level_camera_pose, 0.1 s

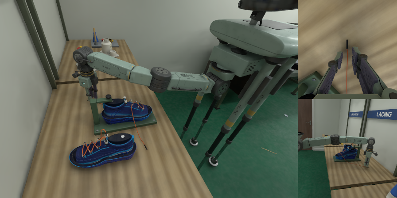R -271 541 633, 0 100 0, 25 0 97, 24. Base. Camera 577, 6 64 77, 100 -10 0
R432635408500600500525500597024 B500500500

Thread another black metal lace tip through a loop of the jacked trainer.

R433639408500600500525500597024
